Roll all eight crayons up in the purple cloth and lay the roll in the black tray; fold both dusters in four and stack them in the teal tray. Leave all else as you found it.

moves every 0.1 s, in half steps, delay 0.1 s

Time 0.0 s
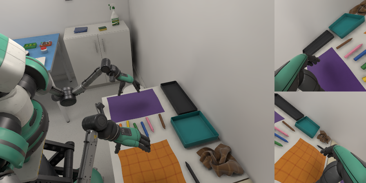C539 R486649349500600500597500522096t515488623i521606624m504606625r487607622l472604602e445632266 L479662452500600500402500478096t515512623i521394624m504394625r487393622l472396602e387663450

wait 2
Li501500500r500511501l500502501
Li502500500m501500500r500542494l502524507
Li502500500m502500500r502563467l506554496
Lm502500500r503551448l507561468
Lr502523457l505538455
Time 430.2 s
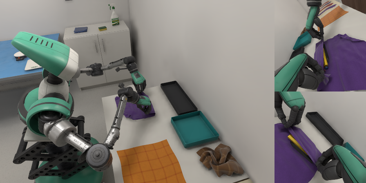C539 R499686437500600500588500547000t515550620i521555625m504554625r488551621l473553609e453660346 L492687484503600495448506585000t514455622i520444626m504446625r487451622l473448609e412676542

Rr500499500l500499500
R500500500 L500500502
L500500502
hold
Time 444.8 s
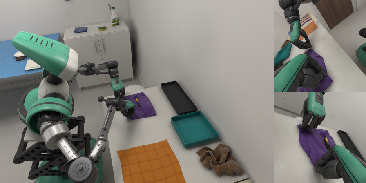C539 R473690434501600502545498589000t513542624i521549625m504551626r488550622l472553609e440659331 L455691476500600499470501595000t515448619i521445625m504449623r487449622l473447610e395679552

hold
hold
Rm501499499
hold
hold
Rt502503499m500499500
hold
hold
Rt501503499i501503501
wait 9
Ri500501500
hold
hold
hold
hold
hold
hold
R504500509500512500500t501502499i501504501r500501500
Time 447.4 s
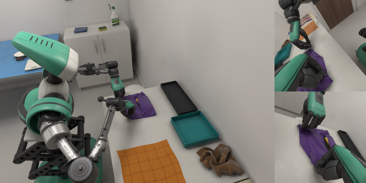C539 R473690434501600502545498589000t512542624i522548625m504551625r488550622l472553609e440659331 L455691476500600499470501595000t515448619i521445625m504449623r487449622l473447610e395679552

R508500520500524502500t501497500i502509502m500504500r500506500l500505500
R509500525498528501500t501489500i502515502m500510501r500508500l500509500
R511500525498528500500t501486500i502517501m500510500r500512500l500511500
R509500525498526500500t501490500i500512499m500509499l501507500e530504532
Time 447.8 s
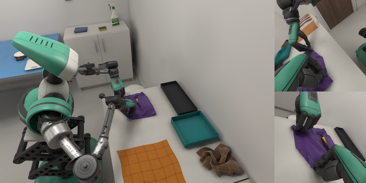C539 R474691437500600501555499584000t513540623i523551626m504553625r488554622l472556609e444660335 L455691476500600499470501595000t515448619i521445625m504449623r487449622l473447610e395679552

R507502522498524500500i499506499m500505499l500505500
R505508514498516500500i498501499m500503500
R501514504500506500500
R500518498t501500501i499499500
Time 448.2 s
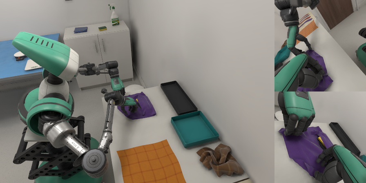C539 R476692442500600500570500571021t514528624i523565626m504564625r488564622l472566609e449662342 L456691476500600499470501595000t515448619i521445625m504449623r487449622l473447610e396679552

R499518498
R500512500t501501500
R500508500t500502500i499499500
R500506500t500501500
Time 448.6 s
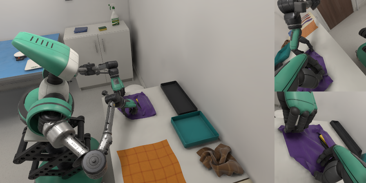C539 R476695442500600500570500571021t515528624i522565626m504564625r488564622l472566609e448663341 L456691476500600499470501595000t515448619i521445625m504449623r487449622l473447610e396679552

R498506500
hold
R500504500
hold
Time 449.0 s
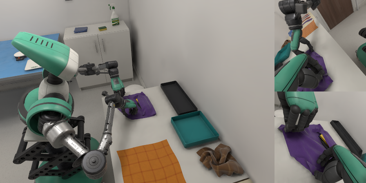C539 R476696442500600500570500571019t514530624i521564626m504564625r488564622l472566609e448663341 L455691476500600499470501595000t515448619i521445625m504449623r487449622l473447610e396679552

Rt501500500
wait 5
Rt501500501
hold
R500504500498500501500t501501501
R500506500495500505500
R500506500494500507500t501497500i500503500m500503500r500503500l500503500
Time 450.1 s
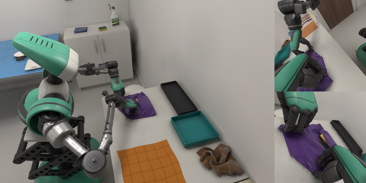C539 R476696442499600499570501571019t515530625i521564626m504564625r488564622l472566609e448663341 L455691476500600499470501595000t515448619i521445625m504449623r487449622l473447610e396679552

R498506500495500505500
R495506497498500501500t501495499i501504500m500503500r500503500l500503500
R493504494t500495499i501506500m500504500r500503500l500503500
R493504494500500500500i501506500m500504500r500504500l500503500
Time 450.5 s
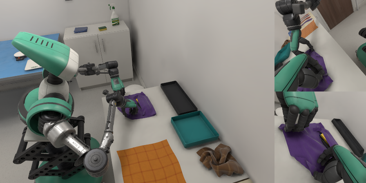C539 R476696441497600497570504571025t516526624i521566625m504567625r488567622l472569609e449663343 L455691476500600499470501595000t515448619i521445625m504449623r487449622l473447610e396679552

R493506494t499496500i500507500m500506500r500505500l500504500
R493504494500500500500t499496501i500509501m500507501r500505500l500505500
R495504495500500500500t499496501i500509501m501507501r500504500l500505500
R495506495t500495500i500510500m501508500r500505500l500505500
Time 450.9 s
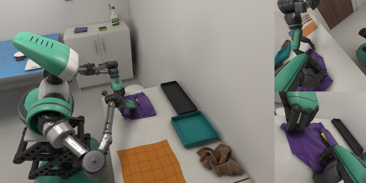C539 R474696440498600497571503571037t515521625i521573625m504573625r487573622l472575609e448663341 L455691476500600499470501595000t515448619i521445625m504449623r487449622l473447610e396679552

R495506497502500500500i500509500m501508500
R495506497t500496499i500508500m500507500r500503499l500503500
R495504495500500500500t500496500i500508501m500507501r500504499l500504500
R495504495t500494500i500509500m500508501r500506500l500506500
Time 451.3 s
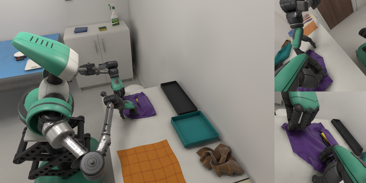C539 R473696440499600499571502571049t515517624i521581625m505581624r487577622l472579610e447663339 L455691476500600499470501595000t515448619i521445625m504449623r487449622l473447610e396679552

R495506495500500500500m499506501
R495506495t500495500i500507499m499507500r500505500l501504500
R495504495500500500500i500501500m499506501l501503500
R497504495t500495500m499507501r500505500l500504500
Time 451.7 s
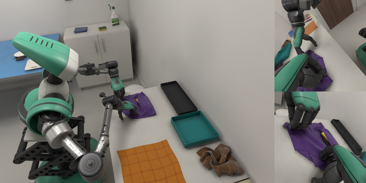C539 R472696439500600499570500571063t515511624i521590625m504587625r487584622l472586610e446663338 L455691476500600499470501595000t515448619i521445625m504449623r487449622l473447610e396679552

R497504495i500498501m500506501
R497504495i500498501r500502500
R497504497500500502500m500503501
Ri500499500m500501501
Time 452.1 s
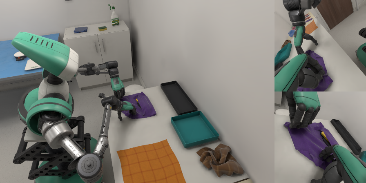C539 R472696438500600500570500571068t515507624i521588626m504592625r487588622l472589609e445662337 L455691476500600499470501595000t515448619i521445625m504449623r487449622l473447610e396679552

Rm500500501
Rm500499501
R500502500t500505500i500497500m500496500r500495500l500496500
R500494500497504503500i500496500m500490500
R500486500495508505500t500505500i500496500m500488500r500495500l500496500
R500482502495510505500t500504500i500496500m500495500r500496500l500496500
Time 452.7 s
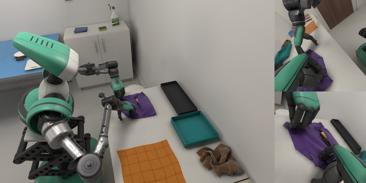C539 R472696438500600499571501570061t515510624i521585626m504587625r487584622l472586609e445662337 L455691476500600499470501595000t515448619i521445625m504449623r487449622l473447610e396679552

R498484501495510505500t500508500i500492500m500494500r500492500l500492500
R494490499493510503500t500511500i500488500m500490500r500489500l500489500
R495492497492510500500t500502500i500499500m500498500r500495500l500496500
R492494498490510500500t501510498i500495499m500496499r500495500l500496500
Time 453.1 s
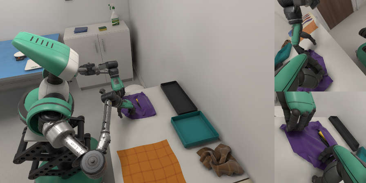C539 R471693438496600495576506564044t515518624i521576626m504577626r487575622l472577609e448662341 L455691476500600499470501595000t515448619i521445625m504449623r487449622l473447610e396679552

R492496498489508502500t500502500i500496500m500496500r500498500
R492496498489508502500t500503500
R492496498490510500500t500504500i500497500m500499500
R492496498492510500500t501517496i500492498m500496498
